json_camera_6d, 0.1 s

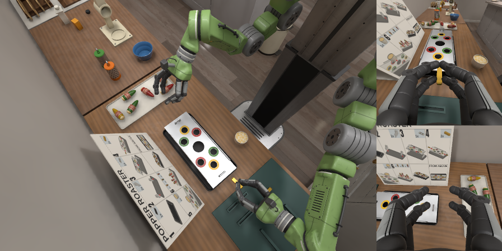R -82 -109 648, -46 71 53, -69 -67 29, 40, tips 18 -27 146, 18 28 147, -18 28 147, -18 -28 146. L 193 220 651, -59 -43 68, 73 -64 23, 0, tips 18 7 146, 18 -7 146, -18 -11 147, -18 13 147. Base. Camera 1674, -3 -37 -93
{"right": {"position": [-0.082, -0.109, 0.648], "rotation": [-0.560, 0.228, -0.796, -0.687, -0.665, 0.293], "gripper": 0.040, "thumb": [0.018, -0.027, 0.146], "index": [0.018, 0.028, 0.147], "middle": [-0.018, 0.028, 0.147], "ring": [-0.018, -0.028, 0.146]}, "left": {"position": [0.193, 0.220, 0.651], "rotation": [-0.335, -0.637, -0.694, 0.731, -0.641, 0.235], "gripper": 0.000, "thumb": [0.018, 0.007, 0.146], "index": [0.018, -0.007, 0.146], "middle": [-0.018, -0.011, 0.147], "ring": [-0.018, 0.013, 0.147]}, "base": [0.000, 0.000, 0.000]}

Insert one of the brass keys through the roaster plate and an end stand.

{"right": {"position": [-0.082, -0.109, 0.648], "rotation": [-0.561, 0.229, -0.796, -0.687, -0.665, 0.293], "gripper": 0.040, "thumb": [0.018, -0.028, 0.146], "index": [0.018, 0.028, 0.147], "middle": [-0.018, 0.028, 0.147], "ring": [-0.018, -0.028, 0.147]}, "left": {"position": [0.173, 0.215, 0.666], "rotation": [-0.318, -0.655, -0.685, 0.769, -0.601, 0.218], "gripper": 0.000, "thumb": [0.018, 0.005, 0.145], "index": [0.018, -0.003, 0.144], "middle": [-0.018, -0.003, 0.144], "ring": [-0.018, 0.004, 0.144]}, "base": [0.000, 0.000, 0.000]}
